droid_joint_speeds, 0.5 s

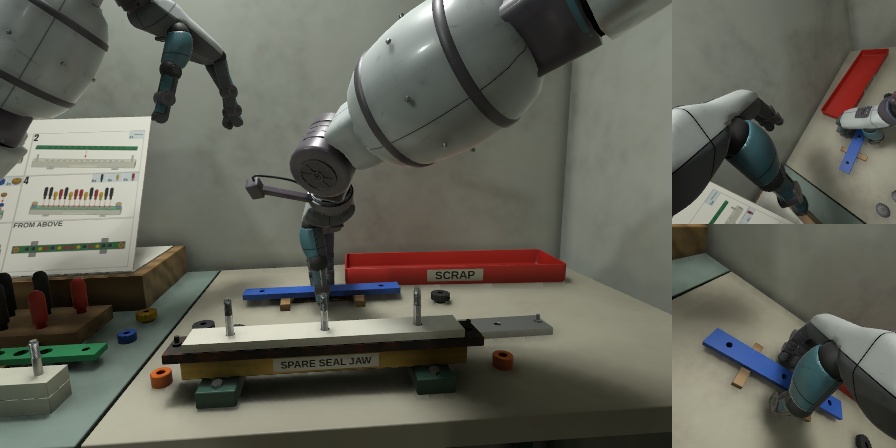R joints 127 13 -114 94 54 -46 69, 757 191 24, 4 0 -100, 83 56 3, 55, tips 21 20 153, 33 96 155, 9 96 155. L joints 79 45 -7 120 51 -115 27, 676 360 312, 0 0 -100, -100 0 0, 119, tips 21 13 152, 30 -130 154, 6 -130 154. Torso joints 364. Base. Camera 231 -173 242, 83 53 -17, 53 -85 -3

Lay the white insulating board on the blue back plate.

[0.21, 0.06, 0.06, 0.13, 0.22, -0.07, -0.07, 0.54, 0.000, 0.000, 0.000, 0.000, 0.000, 0.000, 0.000, 0.000, 0.000, 0.02, 0.00, 0.00, 0.00, 0.00, -0.01, 0.00, 0.00, 0.000, 0.000, 0.000, 0.000, 0.000, 0.000, 0.000, 0.000, 0.000, -0.005, 0.000, 0.000, 0.000]
